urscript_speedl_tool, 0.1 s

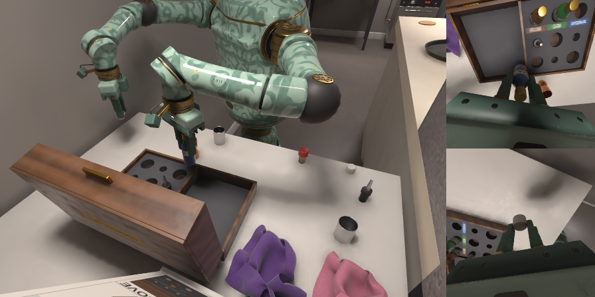R -360 428 723, -2 100 0, -11 -1 99, 27. L -113 414 503, 0 100 0, -69 0 72, 31. Base. Camera 584, -3 64 77, 100 5 0

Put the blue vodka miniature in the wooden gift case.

speedl(in_tool([0.000, 0.000, 0.000, 0.00, 0.00, 0.00]), a=5) # right
rq_move(203) # right
speedl(in_tool([0.120, 0.167, 0.004, 0.06, -0.06, -0.13]), a=5) # left
rq_move(195) # left
set_base([0.000, 0.000, 0.00])
